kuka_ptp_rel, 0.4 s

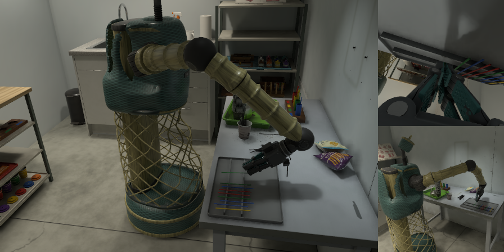R joints 112 36 25 78 -49 -99 2, 670 -474 70, -76 -17 -62, 23 -97 -1, 3. Torso joints 592. Base. Camera 874 -1502 778, -37 82 -45, 92 39 -4

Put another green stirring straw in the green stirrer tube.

PTP_REL {A1 6.84, A2 2.58, A3 3.50, A4 9.61, A5 -1.72, A6 8.51, A7 1.96}
GRIP(4.2)
